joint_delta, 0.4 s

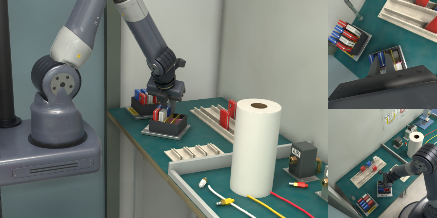R joints -4 32 117 72 25 73, 451 119 77, 33 43 -84, 73 -68 -6, 18. Torso joints 468. Base. Camera -234 -1405 677, 38 86 -34, 92 -39 3

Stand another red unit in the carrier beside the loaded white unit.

R515463463355546627513 B500500500
